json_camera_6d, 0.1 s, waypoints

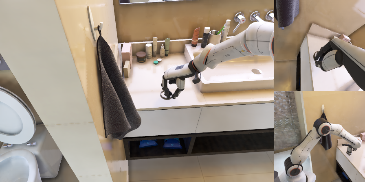R 177 19 979, 1 75 67, -86 -34 39, 3, tips 21 54 176, 34 77 178, 9 79 178, -14 59 81, -31 59 73. Camera 1572, -4 -73 -68
{"arm": {"position": [0.177, 0.019, 0.979], "rotation": [-0.514, 0.574, -0.637, -0.858, -0.337, 0.389], "gripper": 0.003, "thumb": [0.021, 0.054, 0.176], "index": [0.034, 0.077, 0.178], "middle": [0.009, 0.079, 0.178], "ring": [-0.014, 0.059, 0.081], "little": [-0.031, 0.059, 0.073]}}

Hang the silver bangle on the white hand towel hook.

{"arm": {"position": [0.176, 0.017, 0.976], "rotation": [-0.514, 0.569, -0.642, -0.858, -0.336, 0.389], "gripper": 0.001, "thumb": [0.022, 0.066, 0.172], "index": [0.033, 0.072, 0.176], "middle": [0.008, 0.071, 0.174], "ring": [-0.015, 0.060, 0.080], "little": [-0.030, 0.059, 0.072]}}
